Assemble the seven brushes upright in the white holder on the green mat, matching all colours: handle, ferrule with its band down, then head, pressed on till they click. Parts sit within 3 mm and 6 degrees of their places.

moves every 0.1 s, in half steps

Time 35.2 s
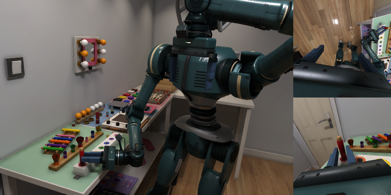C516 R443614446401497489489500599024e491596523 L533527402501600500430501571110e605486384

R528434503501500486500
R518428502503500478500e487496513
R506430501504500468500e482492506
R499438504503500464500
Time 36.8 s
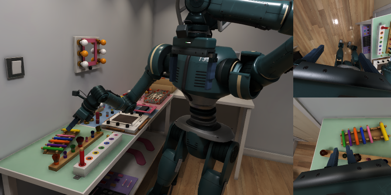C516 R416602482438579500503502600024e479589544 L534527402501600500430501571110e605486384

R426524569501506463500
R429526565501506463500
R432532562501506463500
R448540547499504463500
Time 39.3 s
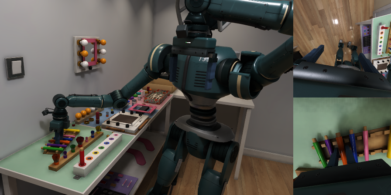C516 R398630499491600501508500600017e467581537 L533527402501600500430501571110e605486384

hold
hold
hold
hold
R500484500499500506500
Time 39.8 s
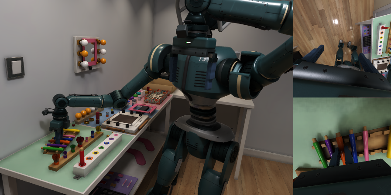C516 R398630499491600501508500600015e467581537 L533527402501600500430501571110e605486384

R500464498499500512500
R502436499501500521500e505502530
R505418497504500528500
R511412490502502533500
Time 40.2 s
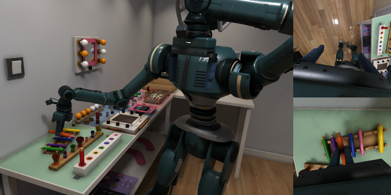C516 R399616499474597502507500600015e469581542 L533527402501600500430501571110e605486384

R519420482502502535500
R526442476504502534500
R532462469504500536500
R540478462504500536500
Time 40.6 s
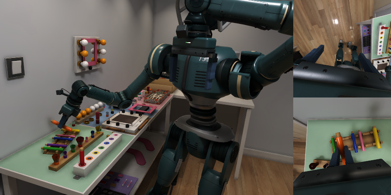C516 R404605493450587504508500600015e473584546 L533527402501600500430501571110e605486384

R545486459502502535500
R546488455502502535500
R546488455504502536500
R545486457504502536500
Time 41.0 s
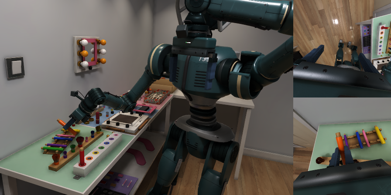C516 R414602484429571507509500600015e478589545 L533527402501600500430501571110e605486384

R543486459504502536500
R540488462504502536500e515514487
R540490462504502536500e514512483
R550492454502500535500e519516474
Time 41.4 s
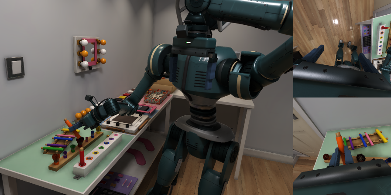C516 R422600476415553509511500599015e482592542 L533527402501600500430501571110e605486384

R560494447502500533500e524518460
R568500440504502534500e529518449
R569504436504504536500
R561510445502502533500
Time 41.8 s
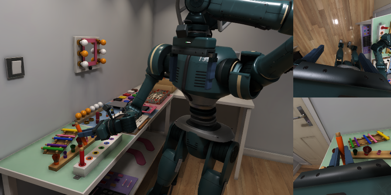C516 R437600462404527511512500599015e488596532 L533527402501600500430501571110e605486384

R547516458503500532500e546520462
R526518477502500525500e538514480
R513520489502500517500
R503510497502500509500
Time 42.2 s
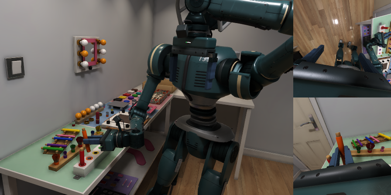C516 R442603458401511512512500599015e495598526 L534527402501600500430501571110e605486384

hold
hold
hold
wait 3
R506510499501500513500
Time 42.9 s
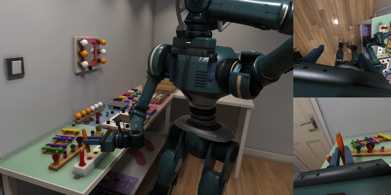C516 R442603458401511512512500599015e495598526 L533527402501600500430501571110e605486384

R511520498503500523500
R515526499504500528500
R512524501505500524500
R508522500503500515500
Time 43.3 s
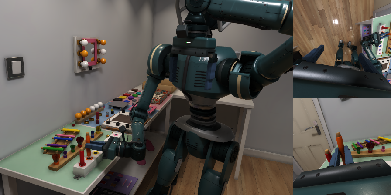C516 R444608458401493512512499599015e496599525 L533527402501600500430501571110e605486384

R502518499
R500518500
R500518500
R500514502
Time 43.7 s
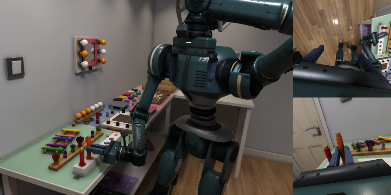C516 R445611458401490512512499599015e497599524 L534527402501600500430501571110e605486384

hold
hold
hold
R498518500
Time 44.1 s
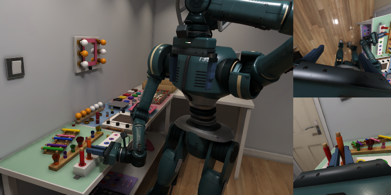C516 R445613458401491511511499599015e498599524 L534527402501600500430501571110e605486384

R498534500
R498534500
R498522500
hold
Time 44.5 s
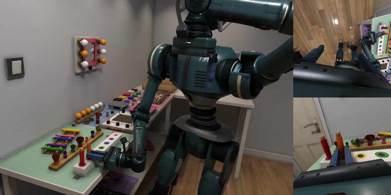C516 R445618458401490511512499599015e499599522 L534527402501600500430501571110e605486384

R498504501500500500510
R498502501500500498508
hold
hold
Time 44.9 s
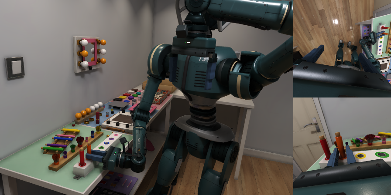C516 R444619458401491511512499599023e499599522 L533527402501600500430501571110e605486384

R502498499
R511484498
R521466497
R527446498498500493500e513506513
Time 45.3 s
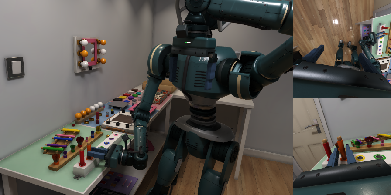C516 R447614457401491511511499599023e499599523 L533527402501600500430501571110e605486384

R525430498497500485500e519508517
R515424499496500472500
R506428501496500466500e520506503
R496438507495500462500e528506496
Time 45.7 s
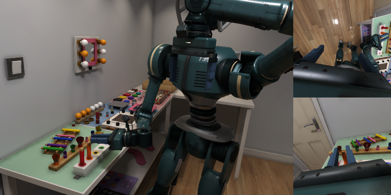C516 R450599457402513512512500599023e503601525 L533527402501600500430501571110e605486384

R487452520495500462500e521504499
R466472547496500464500
R447494574496498464500
R438512588498498467500
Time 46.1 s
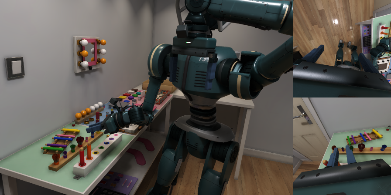C516 R442595469409539510511500599023e505601529 L533527402501600500430501571110e605486384

R436518594497500470500e479494571
R437520592496500472500e477490571
R437520592496500472500e479486569
R442520589497500468500e481486555
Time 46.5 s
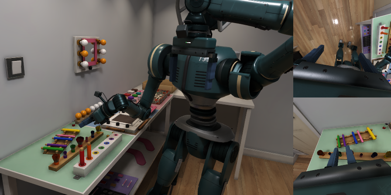C516 R429599488419557509511500599023e500599544 L533527402501600500430501571110e605486384

R447520582496498464500e478486542
R450520580497498460500e474484533
R447520584497498460500e467478533
R444518589497500460500e458470539
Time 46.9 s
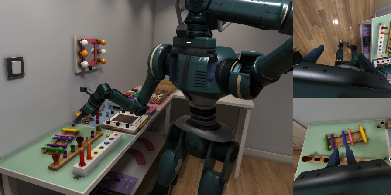C516 R418603506437578506510500600023e495596552 L533527402501600500430501571110e605486384

R443518591497500460500e455468534
R443516591495498460500e453468526
R446520590495498460500
R450526579497498460500
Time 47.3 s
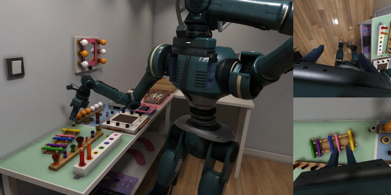C516 R406606525463593503509500600023e486589559 L534527402501600500430501571110e605486384

R457538568497500460500
R470552546497500462500
R483564527498500467500
R493558511500500473500
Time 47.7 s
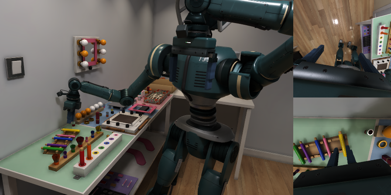C516 R401618534488599501509500600023e477583558 L533527402501600500430501571110e605486384

R497544503500500482500
R500524502500500492500
hold
R502502500500500500500
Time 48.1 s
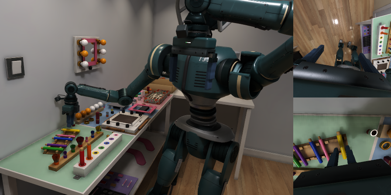C516 R401622534494600501509500600023e474582556 L534527402501600500430501571110e605486384

hold
hold
R500512498500498498500
R499524498
R499536498
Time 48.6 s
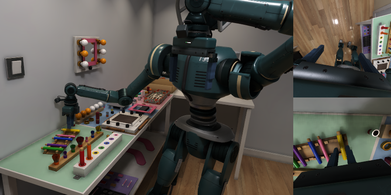C516 R401624534495600501508500600023e474583555 L534527402501600500430501571110e605486384

R498538500
R500530500
R500514500
hold
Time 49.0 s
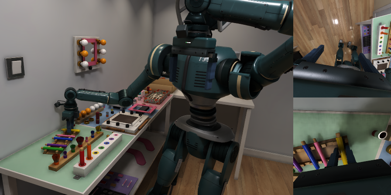C516 R401630534495600501508500600023e475584554 L533527402501600500430501571110e605486384

R500502500
R500502500500500500477
hold
hold
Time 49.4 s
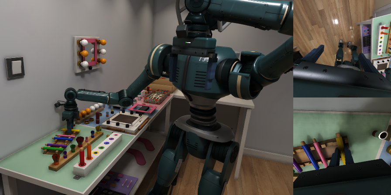C516 R401631534495600501508500600016e475584554 L533527402501600500430501571110e605486384

hold
hold
hold
R502482500499500504500
R502460500500500510500
